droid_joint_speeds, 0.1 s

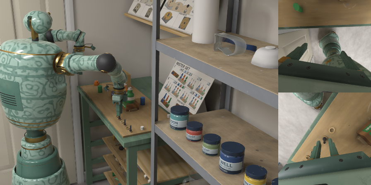R joints 56 113 -79 136 -119 69 82, 233 -446 57, 1 2 -100, 96 29 1, 25. L joints 107 -4 -81 99 141 -119 95, 327 -94 231, 0 0 -100, -76 -64 0, 110. Torso joints 320. Base. Camera -1301 -1531 873, 80 49 -35, 53 -85 0

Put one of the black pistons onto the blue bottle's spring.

[-0.02, -0.05, -0.05, -0.04, -0.05, -0.05, 0.05, 0.77, 0.00, 0.00, 0.00, 0.00, 0.00, 0.00, 0.00, 0.00, 0.000, 0.000, 0.000, 0.00]
